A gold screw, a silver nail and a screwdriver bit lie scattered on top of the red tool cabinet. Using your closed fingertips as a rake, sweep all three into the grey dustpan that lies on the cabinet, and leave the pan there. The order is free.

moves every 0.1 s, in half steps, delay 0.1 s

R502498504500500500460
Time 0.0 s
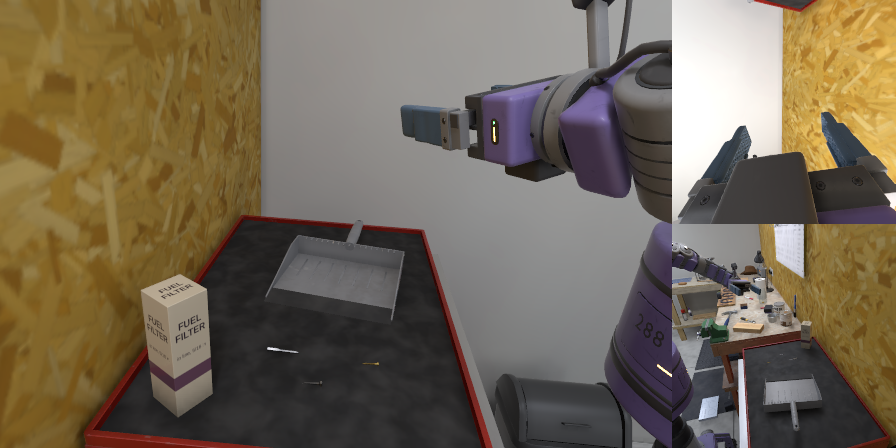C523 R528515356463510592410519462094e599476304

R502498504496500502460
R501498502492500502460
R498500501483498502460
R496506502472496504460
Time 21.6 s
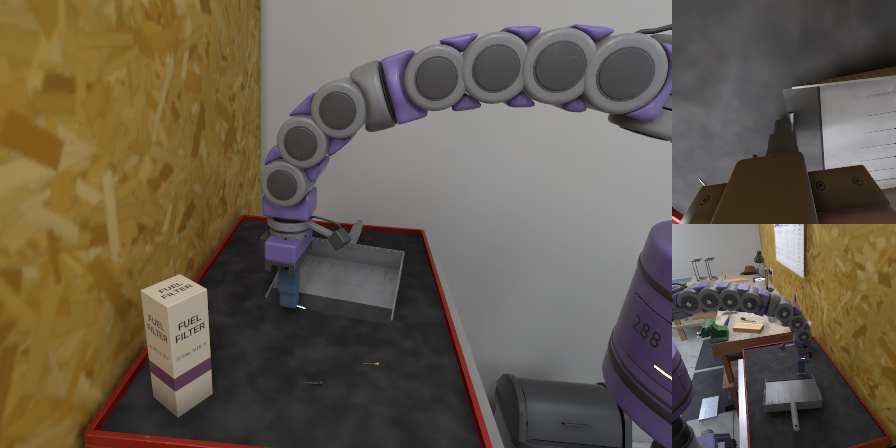C523 R484605406501600500523500597000e533509396

R489480476
R482478467
R488486475
hold
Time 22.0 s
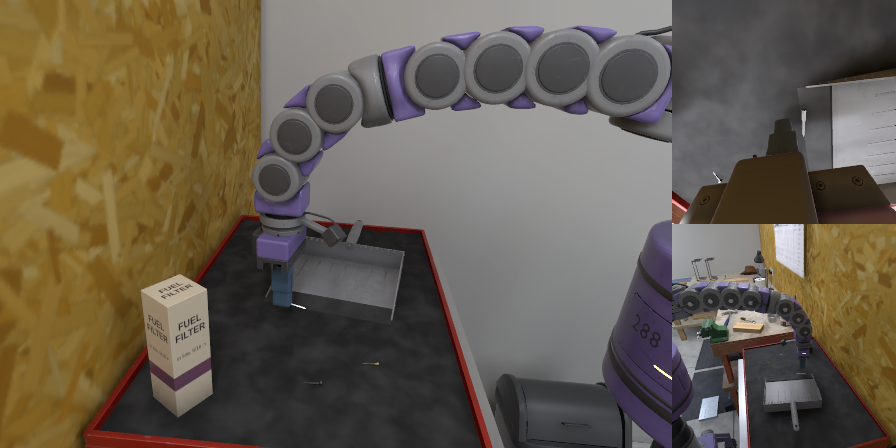C523 R482602401501600500523500597000e532508393

hold
hold
R507504508
R512512514
R514516513
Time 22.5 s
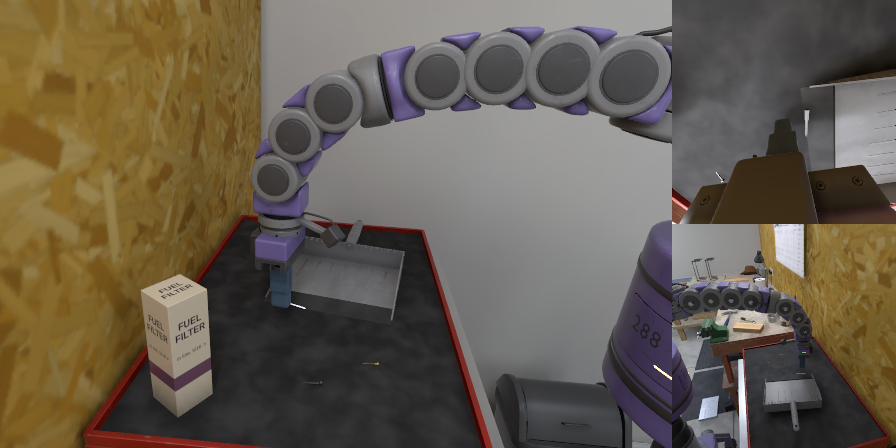C523 R482602401501600500523500597000e532509392

R511516508
R506514503
R504508500
hold
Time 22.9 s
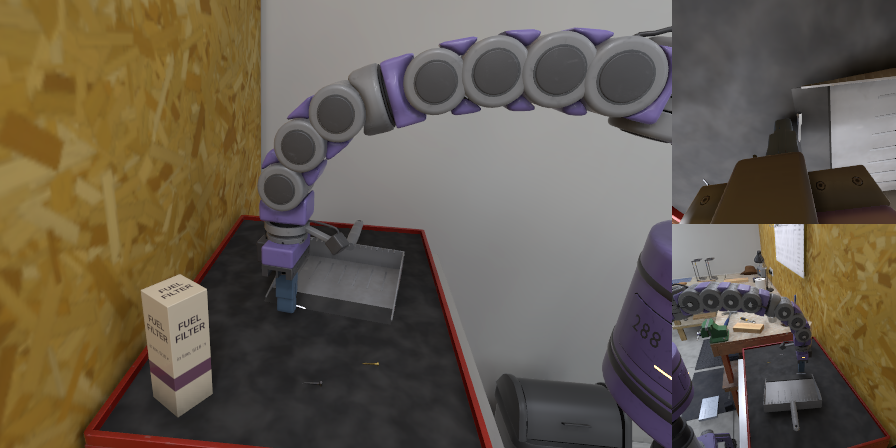C523 R484607403501600500523500597000e532510394

R502496499
R501498502
R503498505
R505496509
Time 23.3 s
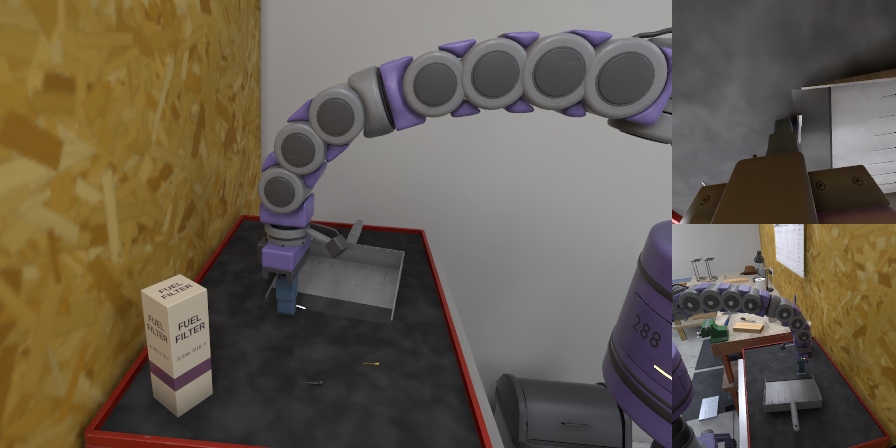C523 R484607403501600500523500597000e532511394

R505496509
R504496507
R504494507
R504494507
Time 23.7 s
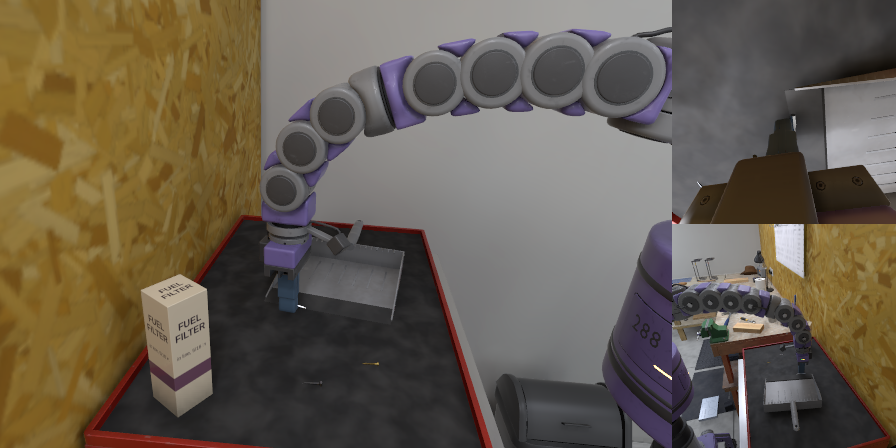C523 R484607405501600500523500597000e533511395

R505494509
R505494513
R505494518
R507494521
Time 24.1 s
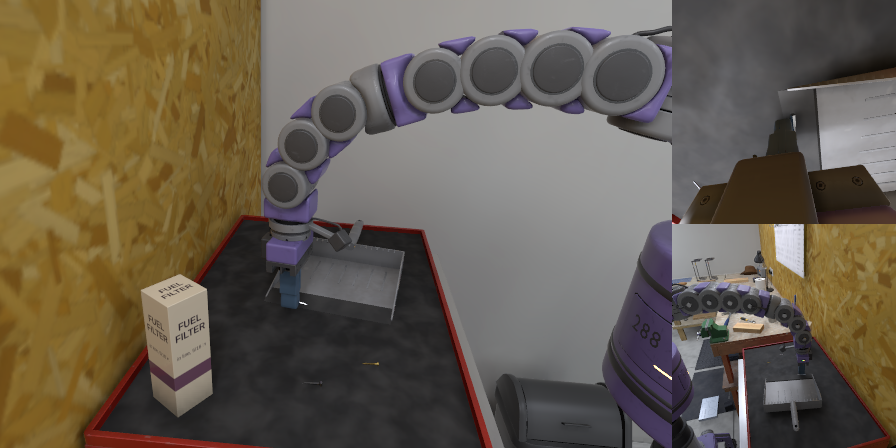C523 R485606408501600500523500597000e533510397

R508494523
R509492525
R509492525
R507494526
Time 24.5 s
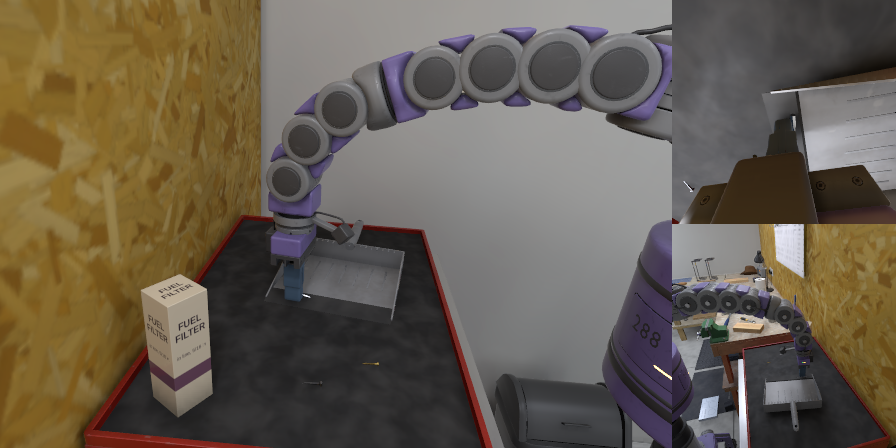C523 R486606413501600500523500597000e534509401

R507496526
R509496525
R509496525
R508498527
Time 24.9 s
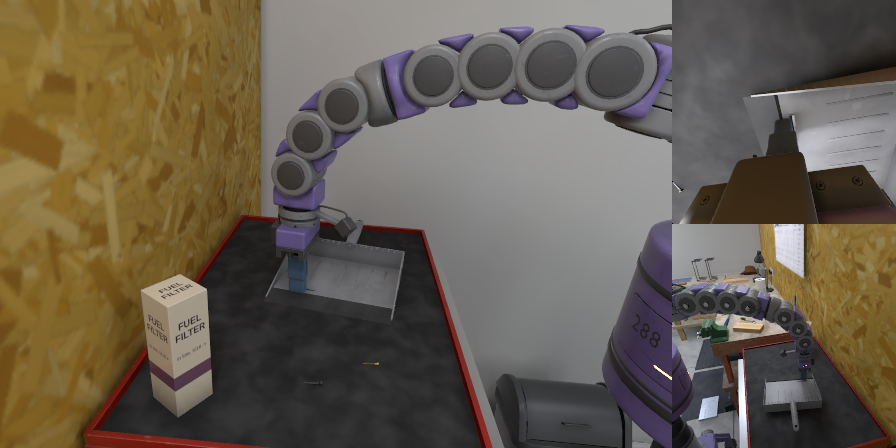C523 R487605418501600500523500597000e535509404

R510498531
R511496533
R511496533499500503500
R510498531
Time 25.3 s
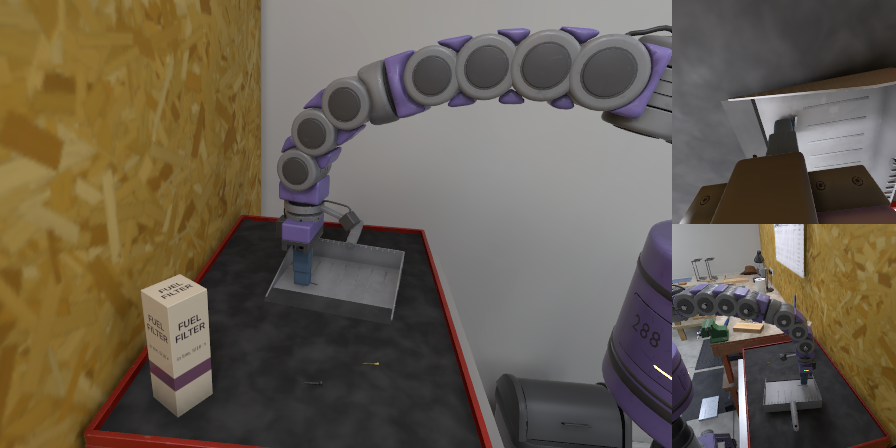C523 R489605426501600500523500597000e536509409

R508498527
R506498519
R507496512
R504494503
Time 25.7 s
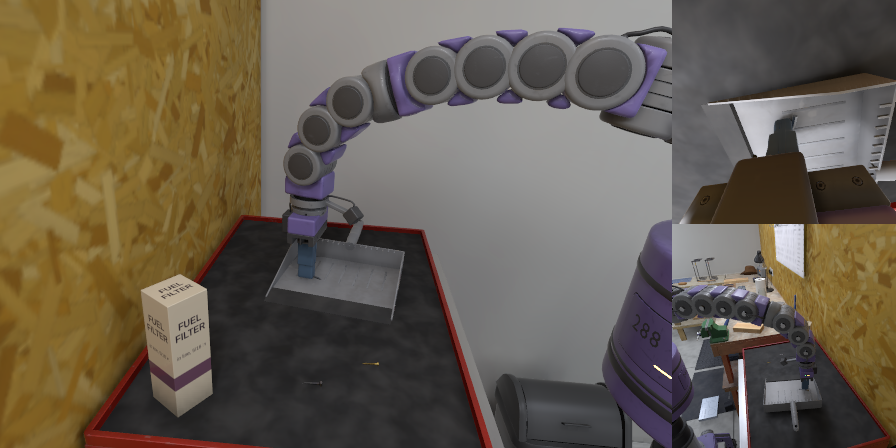C523 R490605432499600500523501597000e537510413

R502488495
R499476487
R498466480
R488462466
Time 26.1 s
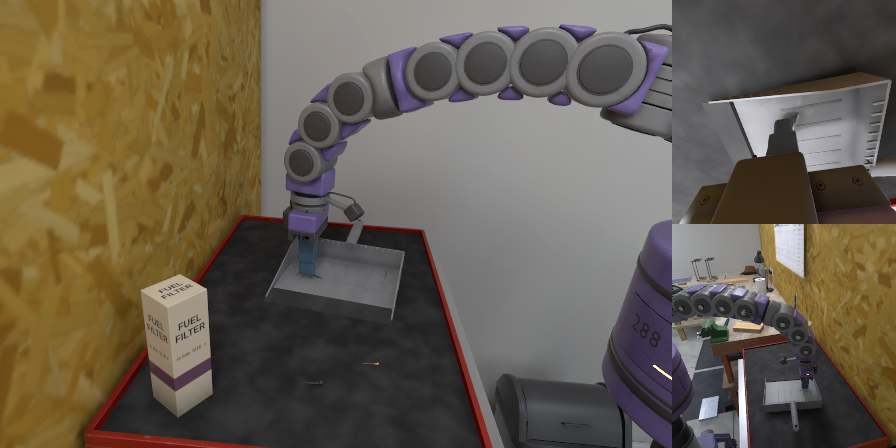C523 R490603431499600500523500597000e538508413

R478462455
R484474468
hold
hold
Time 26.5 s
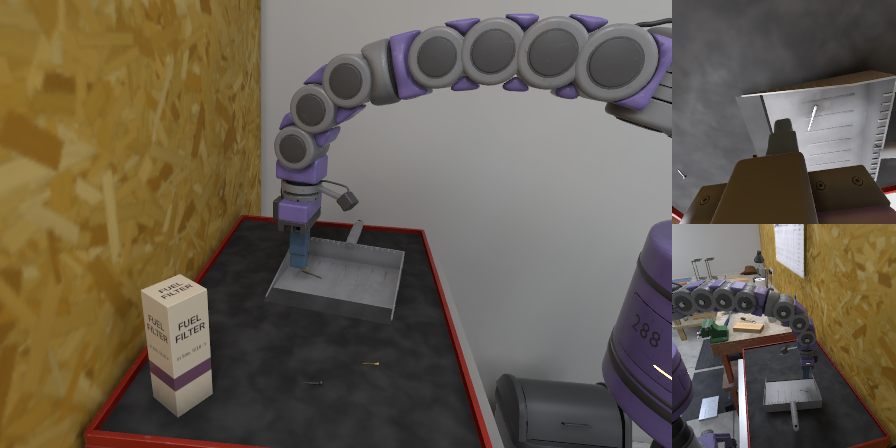C523 R487596424499600500523500597000e536504408

hold
hold
R501496497
hold
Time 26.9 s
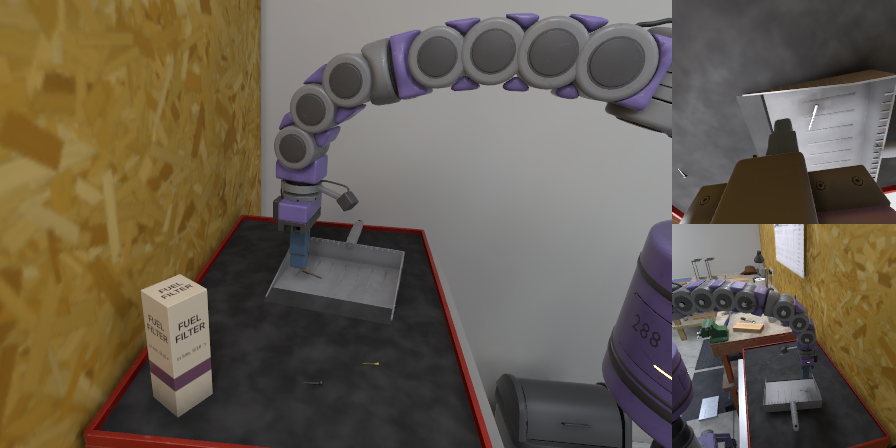C523 R487596424500600500523500597000e536504408

R502496495
hold
hold
hold
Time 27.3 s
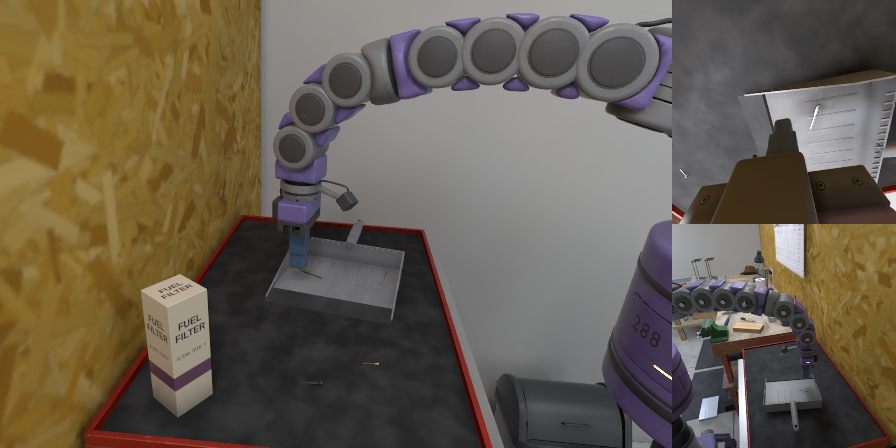C523 R487596424500600500523500597000e536504408

R503488496501500502500
R502478492502500504500
R505470479504500511500
R505466468505500522500
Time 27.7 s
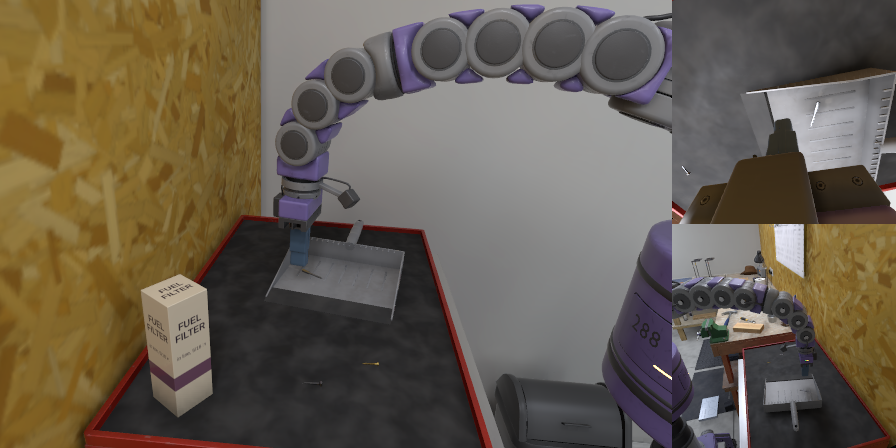C523 R487593422495600501523500597000e538498406

R512468452506498527500
R511470441506498531500
R512474427504496532500
R515478412502496529500e538462456
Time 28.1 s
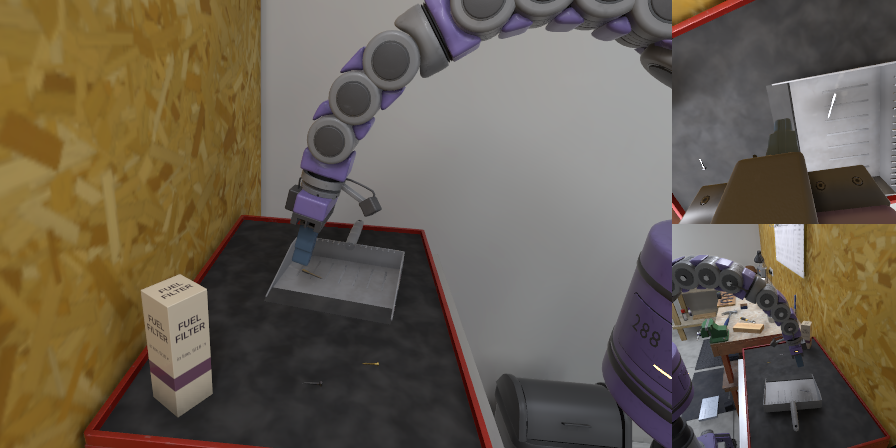C523 R488588412476597505522500598000e546487401

R518486401500496521500e527474446
R517492390496494514500e513484433
R519502394495494503500
R518508392495492496500
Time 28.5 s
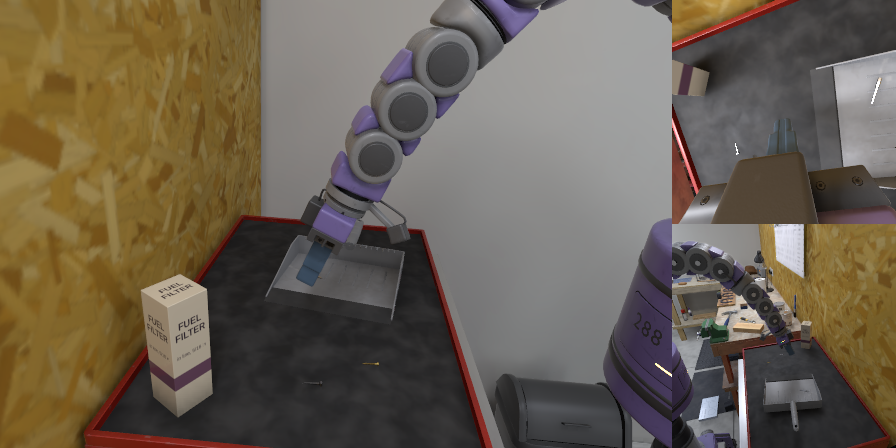C523 R493586386463593502517504598000e552479385

R514512396495492487500
R514518405496494477500
R514524417499496469500
R515532428499496464500
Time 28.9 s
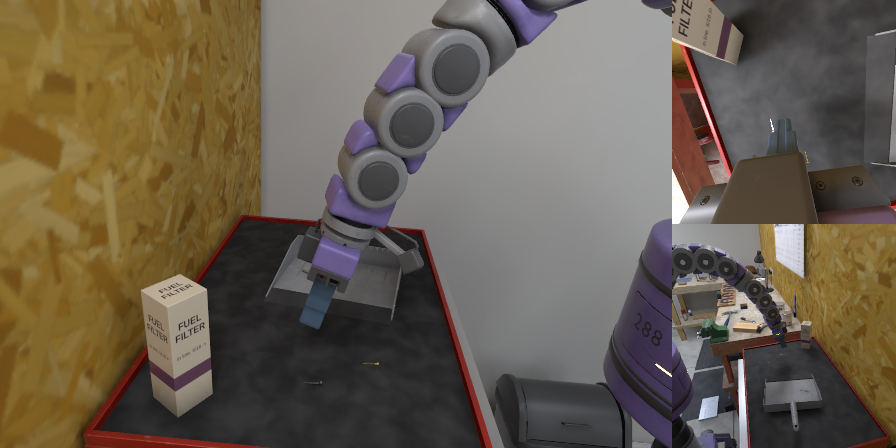C523 R495589367475597499513504599000e550481374

R511530441500496468500
R509532458502496474500
R506526474502498483500
R507522487501500490500
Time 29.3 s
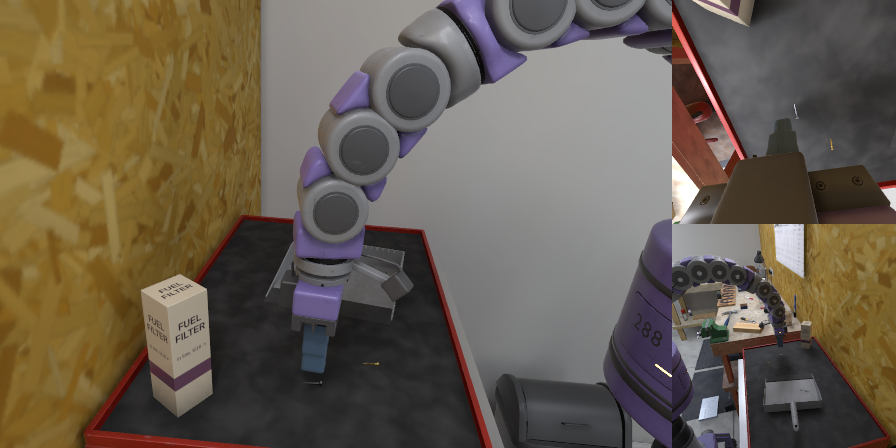C523 R497597356497600500511501599000e542491363

R503510496
hold
hold
hold
hold
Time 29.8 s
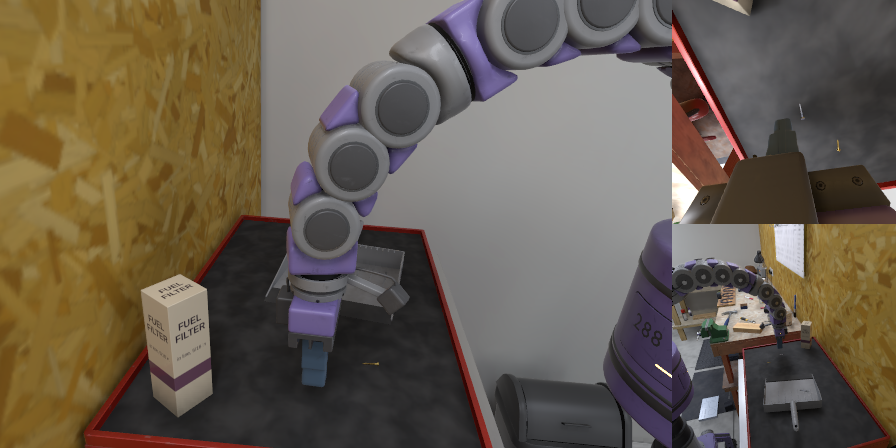C523 R497600354500600500512500599000e540495360

R502498504
R504498507
hold
hold
R501496502
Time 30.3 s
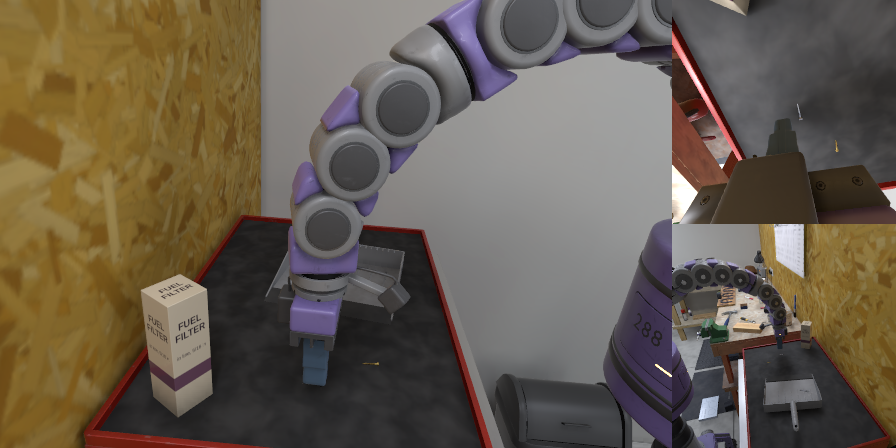C523 R497600355500600500512500599000e540495361

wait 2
R500506504500496500500
R498518505500494500500
R496524505500494500500
R497526504
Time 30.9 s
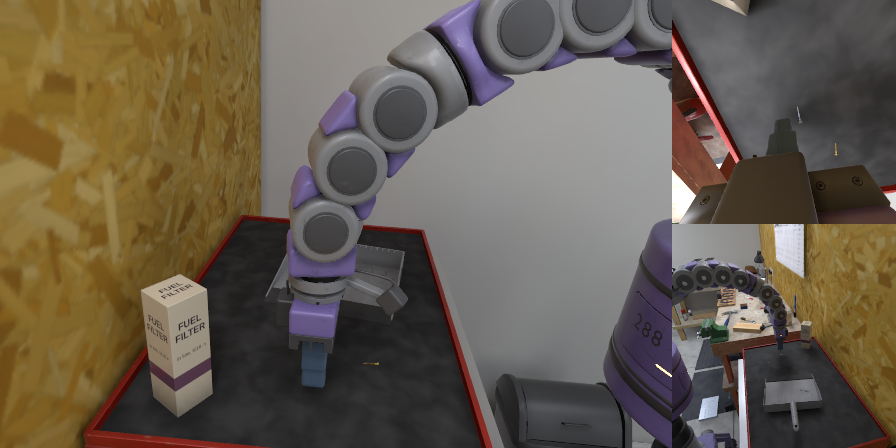C523 R497602355500600500509500600000e539496361

R502522504500498500500
R502516504
R501506502
hold
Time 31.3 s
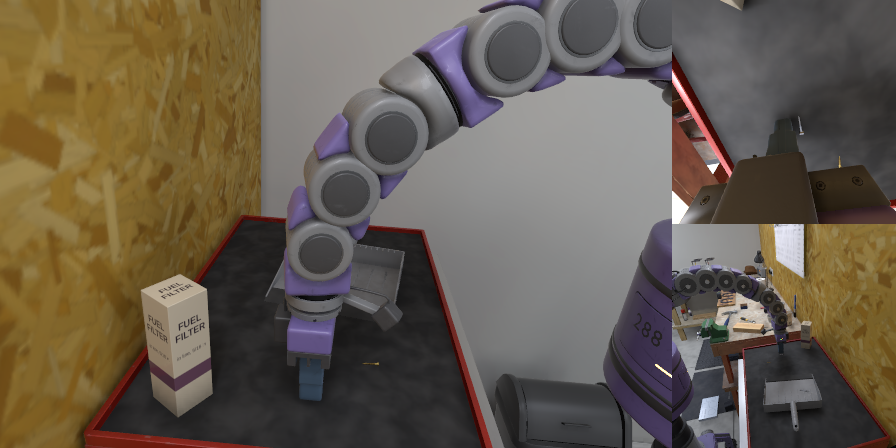C523 R496607356500600500507500600000e538501361

hold
R501498506
R501496511
R501496518
R502496520
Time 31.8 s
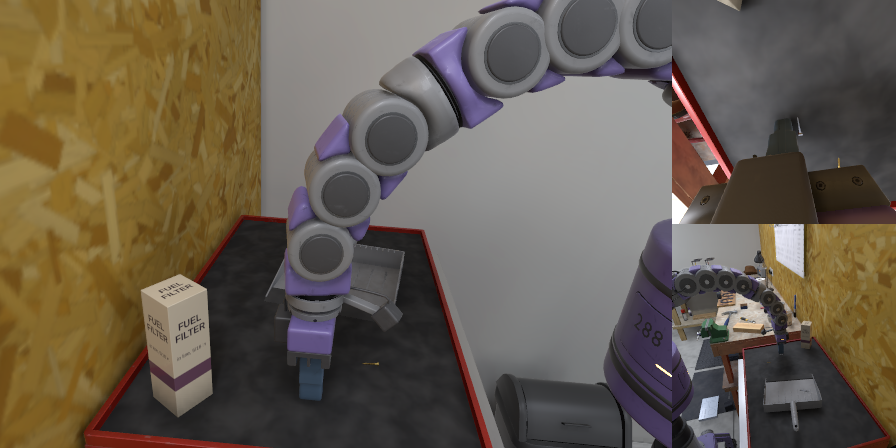C523 R496607356500600500507500600000e538501362

R501496522500508500500
R502498529500516500500
R502498537500528500500
R505496545500536500500
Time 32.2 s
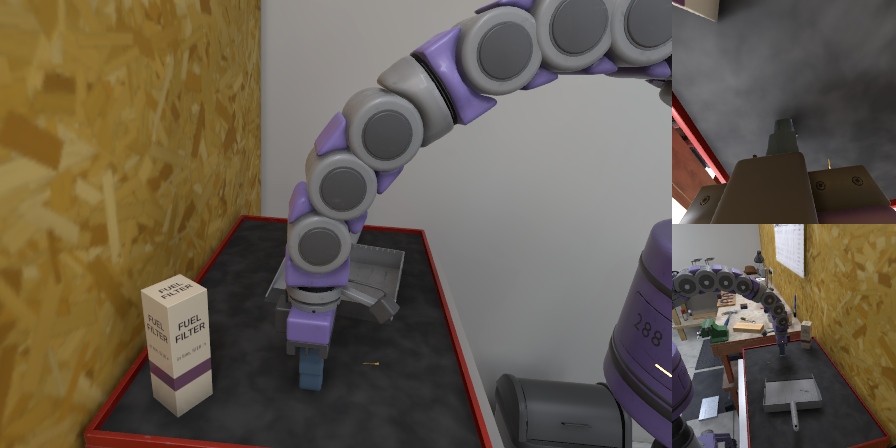C523 R496607361500600500513500599000e538501365

R509496550500524500500
R514498550500508500500
R514498550
R513498548
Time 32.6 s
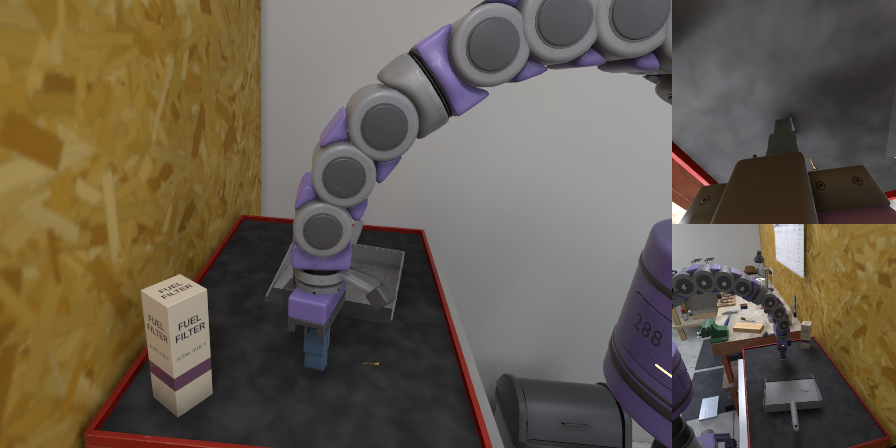C523 R498607372500600500530500595000e538500373

R510498543
R508496535
R507496526
R506498515
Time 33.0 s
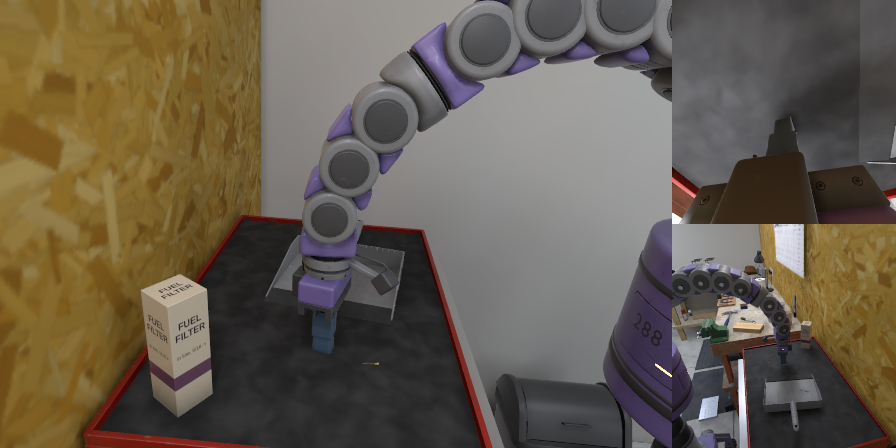C523 R500607382500600500530500595000e540499381

R504496503
R501492493
R495482487
R491472484
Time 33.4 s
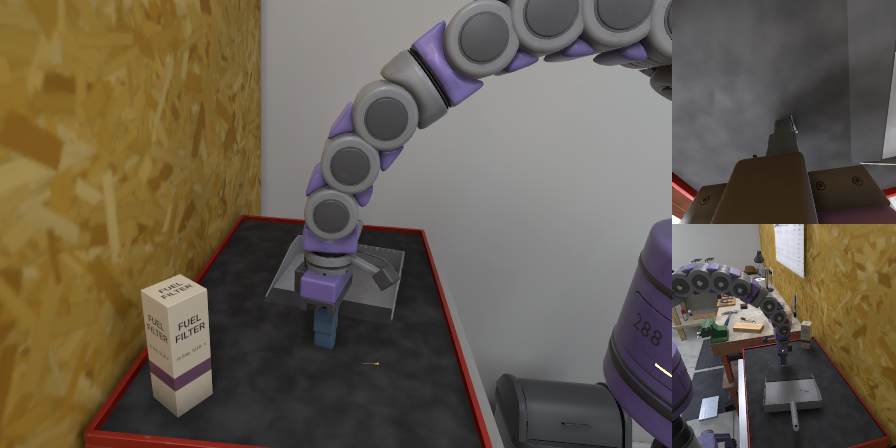C523 R500607382500600500530500595000e540498381

R492466486
R495468491
R500480496
R502492499
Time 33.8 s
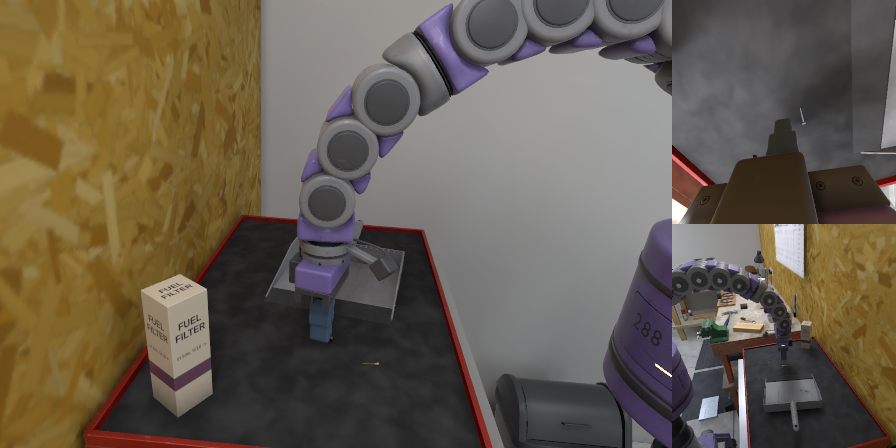C523 R498601379500600500530500595000e540495379

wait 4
R502496499
hold
hold
hold
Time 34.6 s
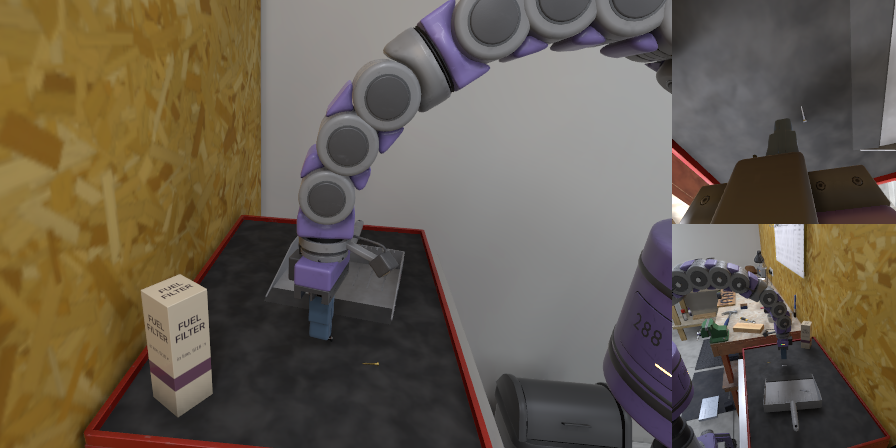C523 R498600379500600500530500595000e540494378

R504508507500494500500
R507520512500490500500
R506524511498492501500
R504524507498494501500
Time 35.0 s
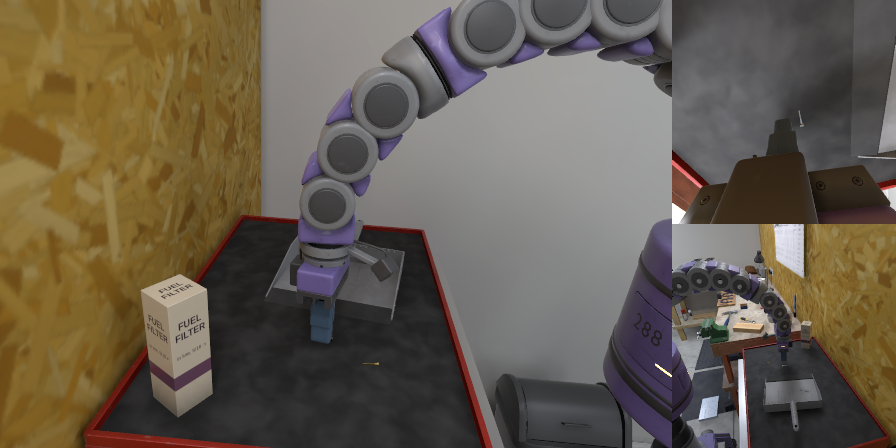C523 R499603380500600500525500597000e540496379

R503518505
R501512502
R502506499
hold
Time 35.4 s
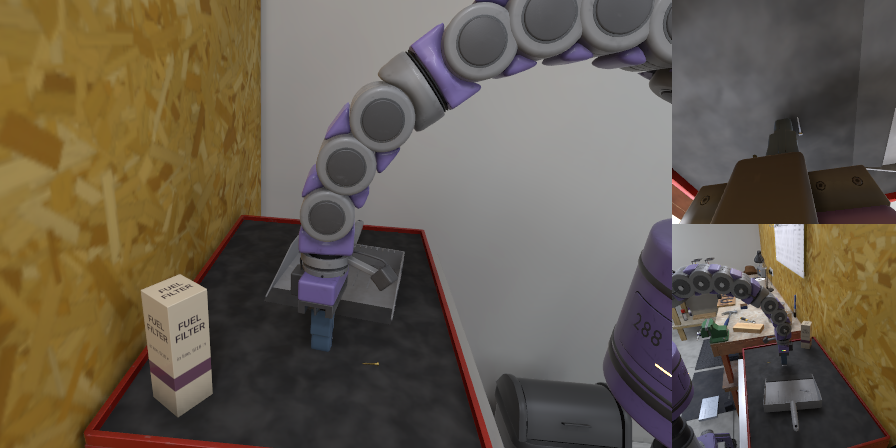C523 R499607381500600500524500597000e539499380

hold
R503498505
R506496511500502500500
R508496518
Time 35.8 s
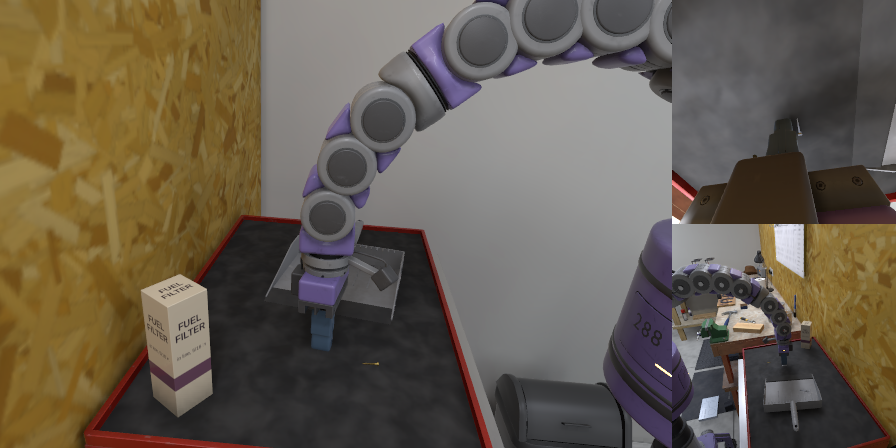C523 R499607382500600500524500597000e539499381

R508496523
R508498527
R511498533
R512496539
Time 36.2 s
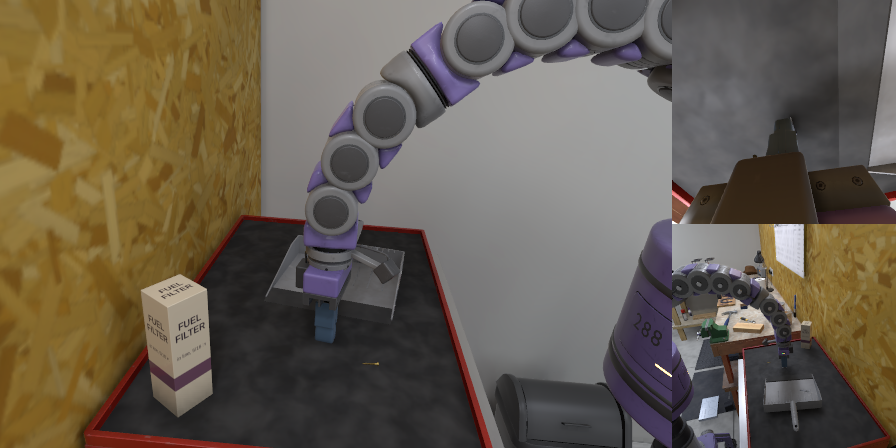C523 R500607387500600500524500597000e540499384

R513496541
R511498537
R511498533
R510498526
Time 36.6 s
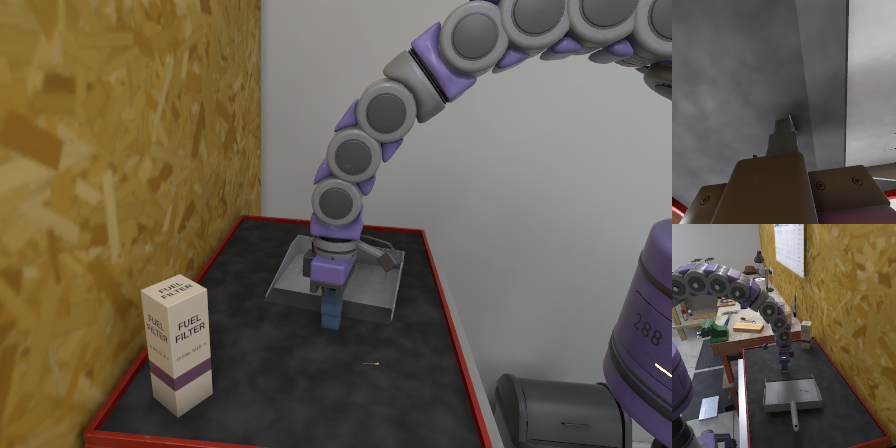C523 R502607396500600500525500597000e541498391

R507498517
R506498511
R505498509
R505498509
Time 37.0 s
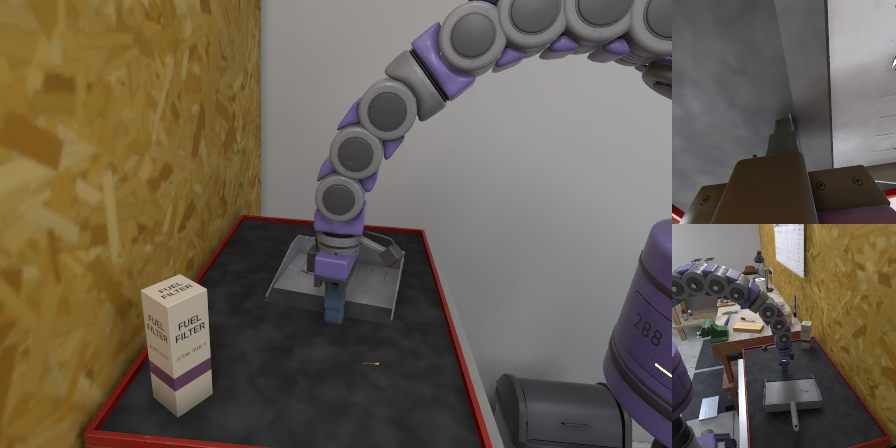C523 R503607399500600500525500597000e542498394

R504496507
R504494507
R503492505
R503492505
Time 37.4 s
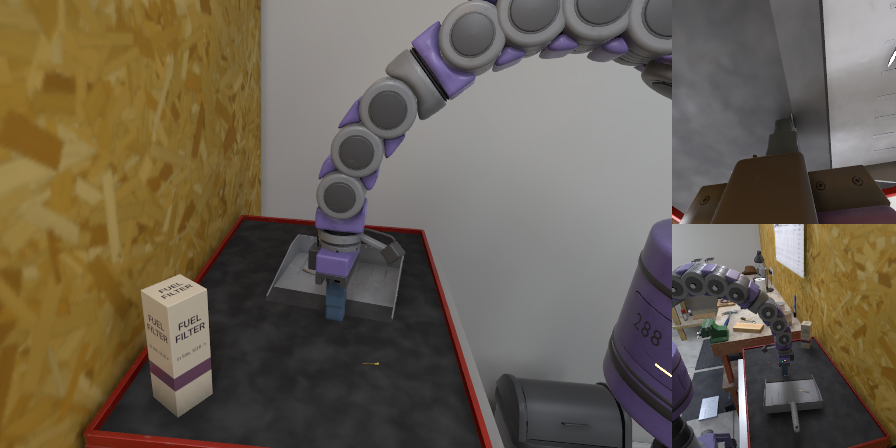C523 R504607401500600500525500597000e542498396

R503492505
R503494505
R503494505
R503492501
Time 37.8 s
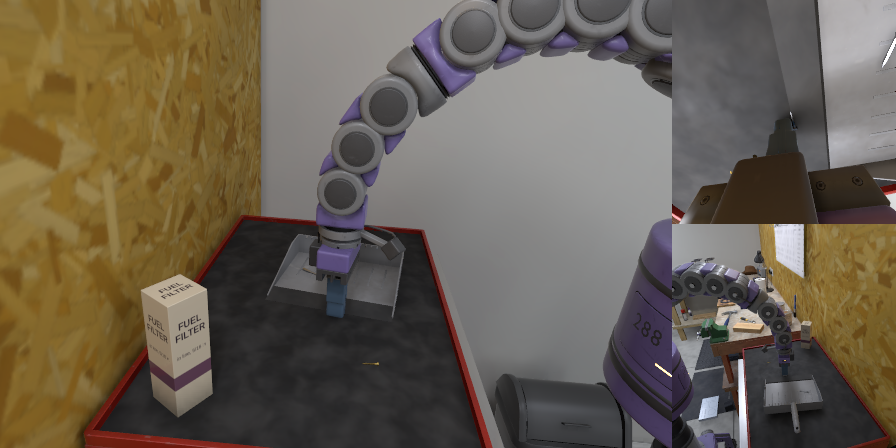C523 R504606402500600500525500597000e543497396

R501488493
R493480479
R488474470
R491482480
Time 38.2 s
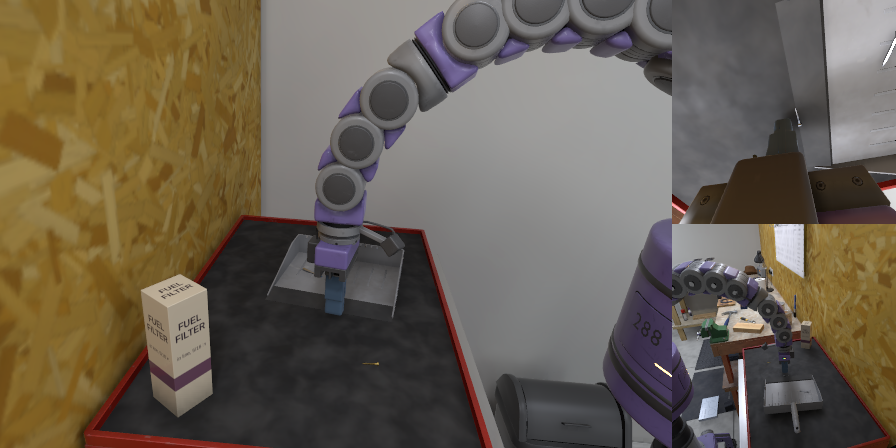C523 R503603399500600500525500597000e543495395

R499492494
hold
hold
R506506506500498500500
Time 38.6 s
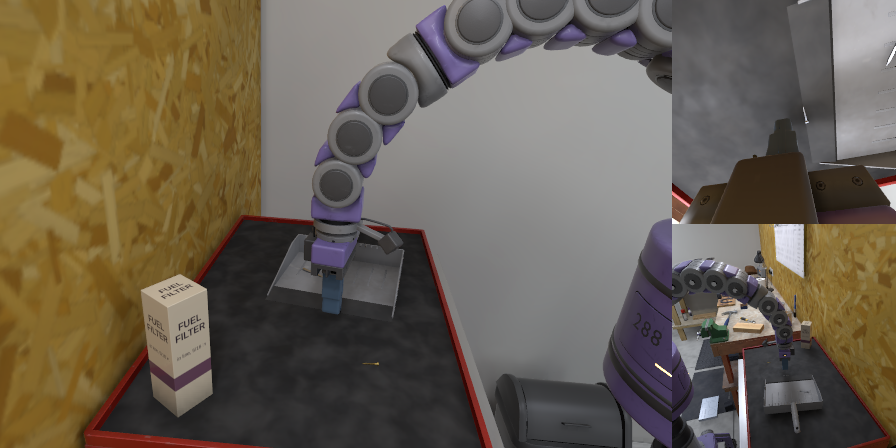C523 R502602398500600500525500597000e542494393

R508514514500496500500
R508518514
R508516510500498500500
R505512504
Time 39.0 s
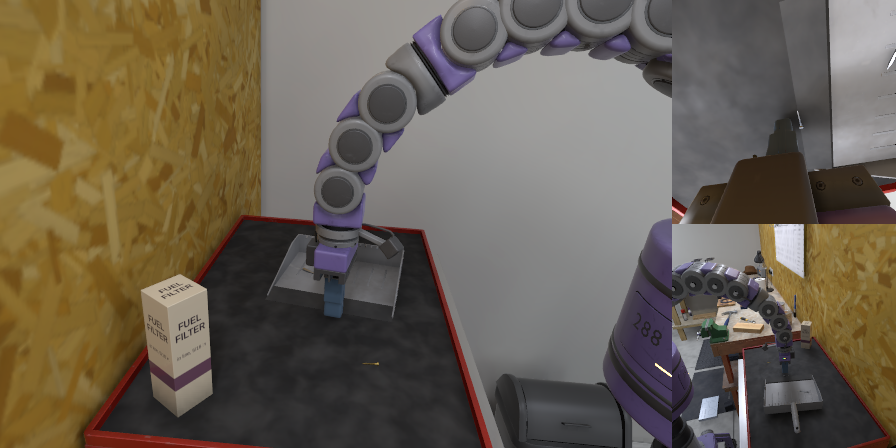C523 R503605400500600500523500597000e542496395

R503508501
hold
R503498501
R505498504
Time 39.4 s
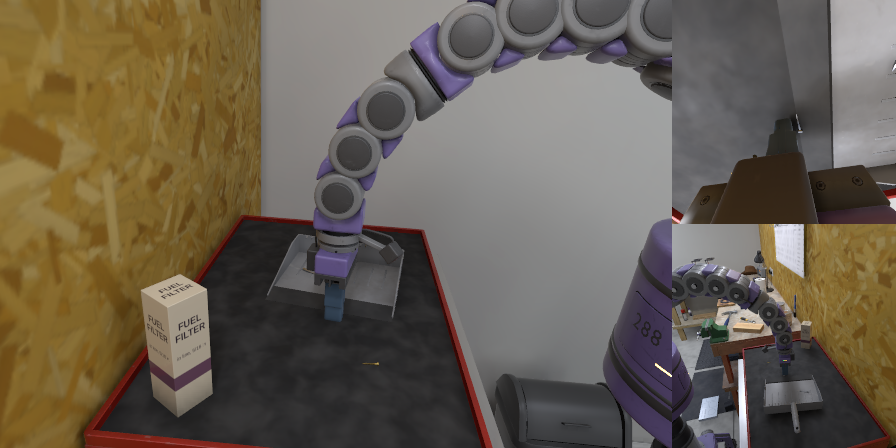C523 R503607401500600500522500597000e542498395

R504498507
R505498509
R505498509
R505496509
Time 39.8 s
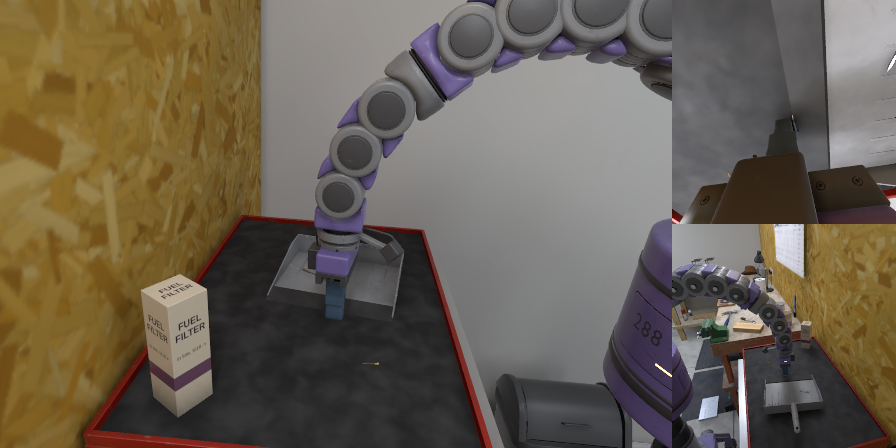C523 R504607402500600500522500597000e542498396

R504496507
R504494507
R503494510
R505494513
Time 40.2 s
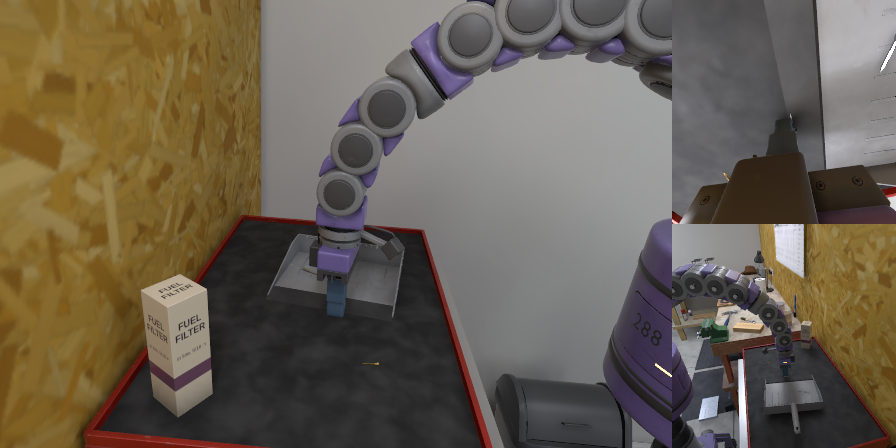C523 R504607404500600500522500597000e543498398

R506494515
R506494519
R508494523
R509492525
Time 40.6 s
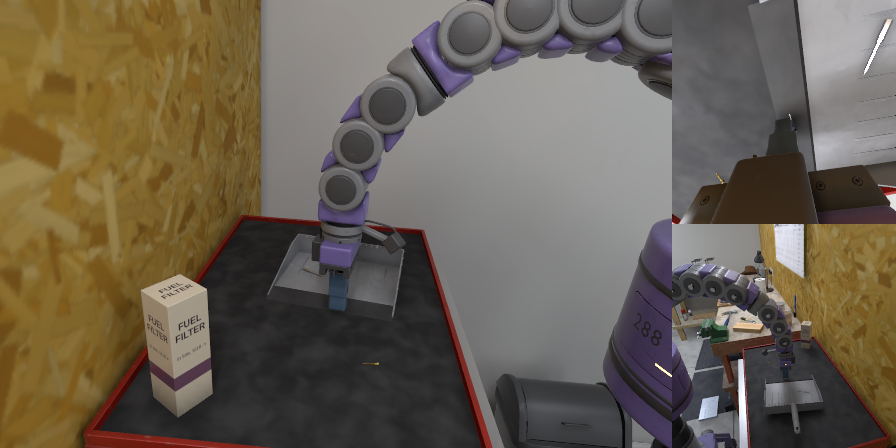C523 R505606408500600500522500597000e543498400

R507492526
R506494524
R506494524
R506494524
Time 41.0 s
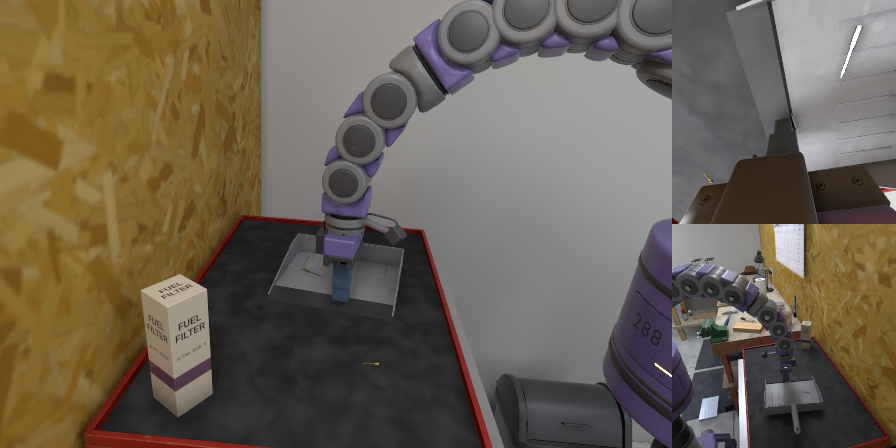C523 R506605414500600500522500597000e545497404

R509496525
R508498527
R507498528
R508498530
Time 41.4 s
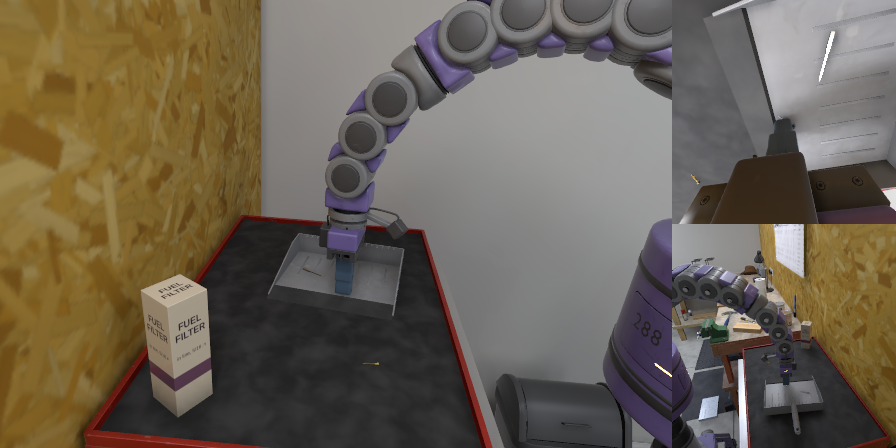C523 R508605420500600500522500597000e546497410

R510496531
R510496531
R508496530
R504496520
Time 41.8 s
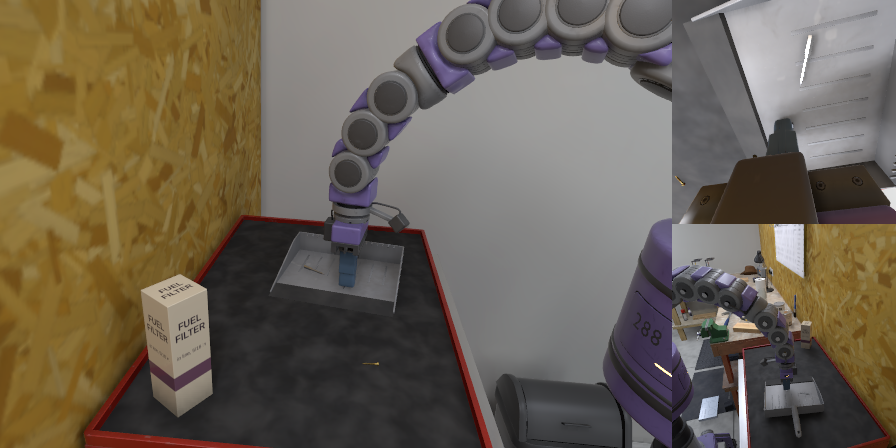C523 R510605427500600500522500597000e547498413

R503496510
R503492501
R502488495
R500476488
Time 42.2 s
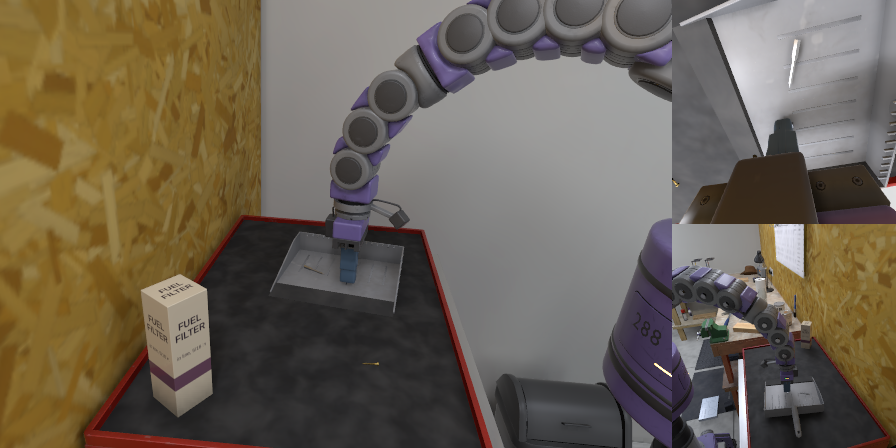C523 R510605429500600500522500597000e548498416

R497466481
R492462468
R488464458
R492476470
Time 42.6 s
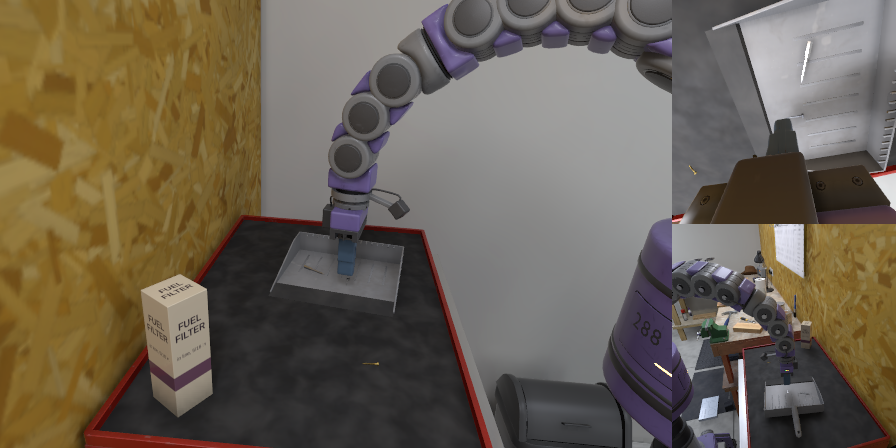C523 R508598424500600500522500597000e548493413

hold
hold
hold
R503490496501500502500
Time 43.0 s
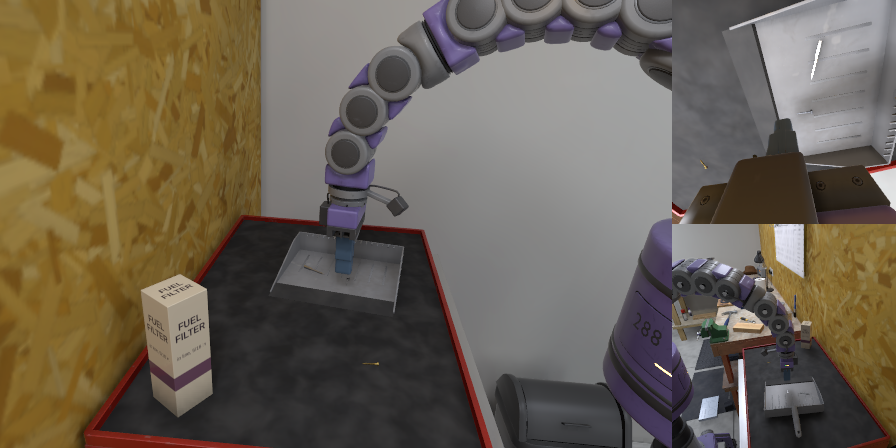C523 R507596421500600500522500597000e548491410

R505480493500500504500
R506470483501500511500
R508464468504498516500
R506462449505498522500
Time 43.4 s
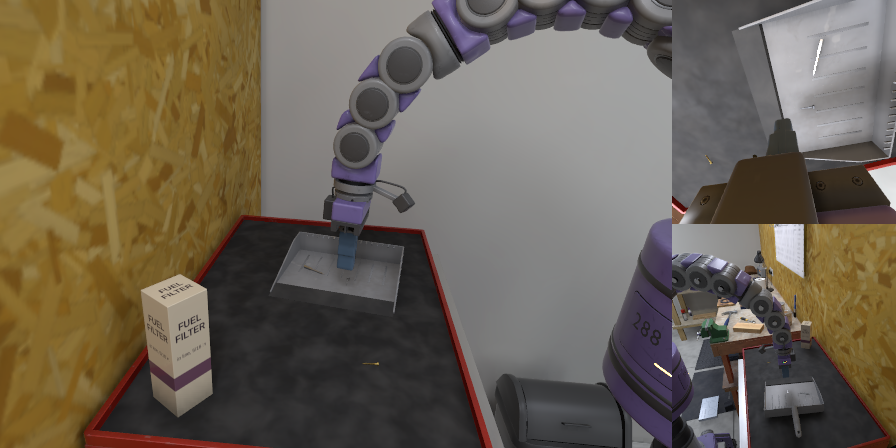C523 R508592419494600501522500597000e551486410

R512468431505498525500
R515474416502496524500
R516480404500496521500
R517492399497496511500
